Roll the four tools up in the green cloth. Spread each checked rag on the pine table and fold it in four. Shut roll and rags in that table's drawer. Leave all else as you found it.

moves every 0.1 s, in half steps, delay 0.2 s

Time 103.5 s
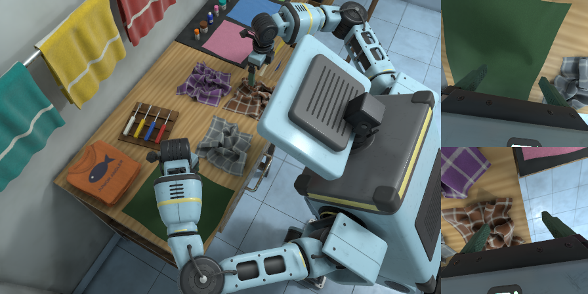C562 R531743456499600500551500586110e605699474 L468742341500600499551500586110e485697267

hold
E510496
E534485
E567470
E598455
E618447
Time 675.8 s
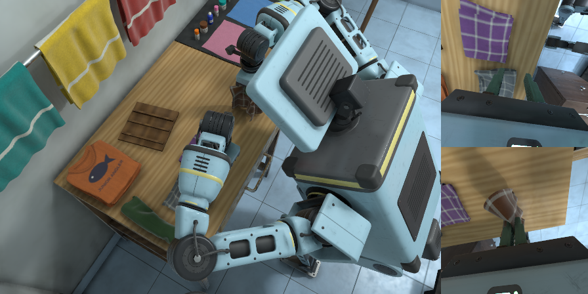C562 R519725419500600500548500588004e576679470 L494729352500600500586500449042e480690278

hold
hold
hold
hold
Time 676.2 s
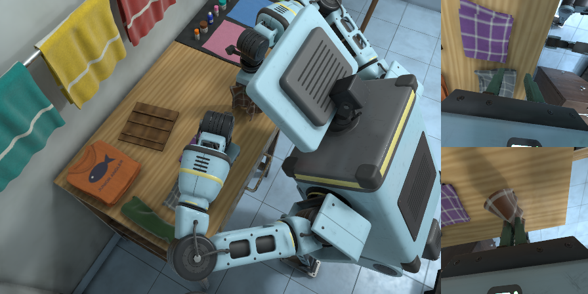C562 R519726419500600500548500588004e576679470 L494729352500600500586500449042e480690278

hold
hold
hold
hold
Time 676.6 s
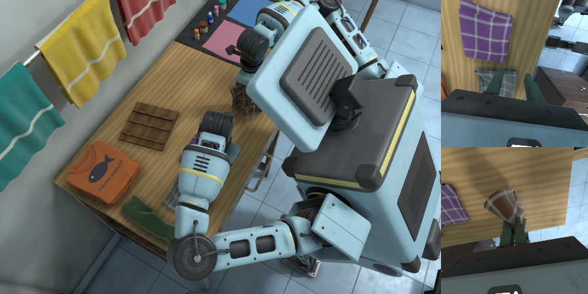C562 R519726419500600500548500588004e576679470 L494729352500600500586500449042e480690278

hold
hold
hold
hold
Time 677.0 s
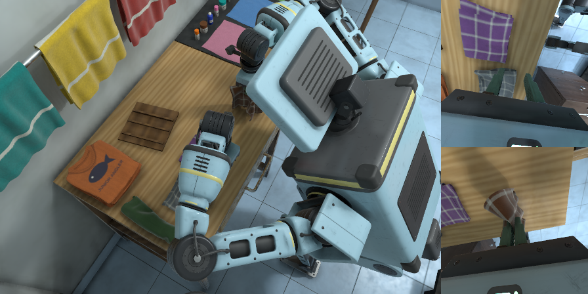C562 R519726419500600500548500588004e576679470 L494729352500600500586500449042e480690278

hold
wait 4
R503498505 L499500498
R507498512502500499500 L497500495
R511496519503500498500e512492505 L495498491
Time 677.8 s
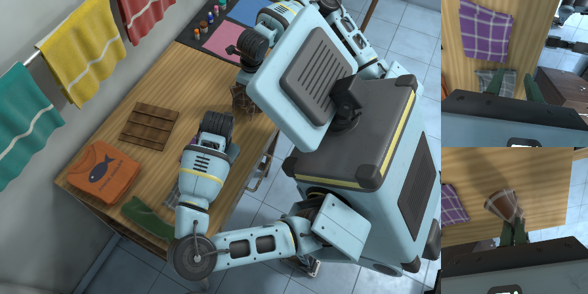C562 R519725420500600501548500588004e576679470 L494729352500600500586500449042e480690278

R514494524503500498500e518490508 L494498490
R517492529503500498500 L492498486
R519492533503500498500 L491498484
R518494531503500498500 L489498481
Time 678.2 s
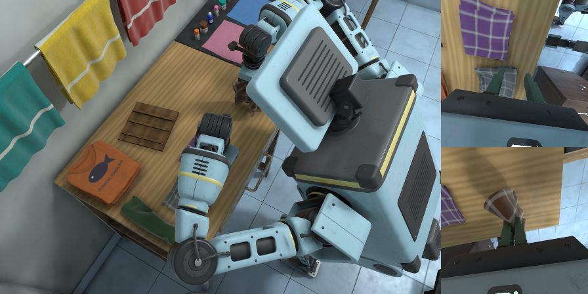C562 R523724426501600503548496588004e580678472 L492729349500600500586500449042e480691276

R516494528503500498500 L488496479
R512494521503500498500 L487496478
R508496514503500498500 L486496476
R502504503507500496500 L487498478
